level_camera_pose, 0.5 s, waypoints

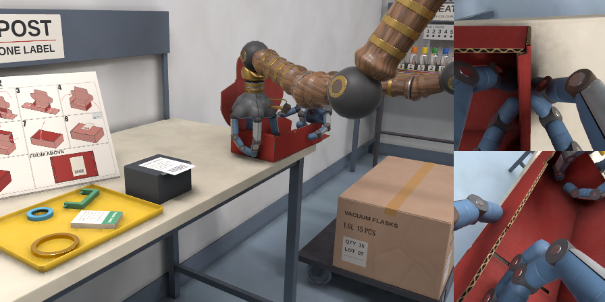R 234 371 1443, -55 50 -67, -79 -4 61, 153, tips 0 -53 178, -25 0 112, 0 119 173, 17 0 147. L 80 389 1287, 0 100 -1, 13 -1 -99, 19, tips 0 12 175, 25 -3 173, 2 -26 174, -11 1 174. Base. Camera 1264, 0 29 96, 100 0 0
R559593611445550433421496561153t500500500i500500500m500500500r500500500 L520597572500600499513499401019t500500500i500500500m500500500r500500500 B500500500

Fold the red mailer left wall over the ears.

R558593610446550432420496560138t500519494i500500501m501479508r504500495 L521599572500600499514499401003t499479485i483507490m496520488r525498482
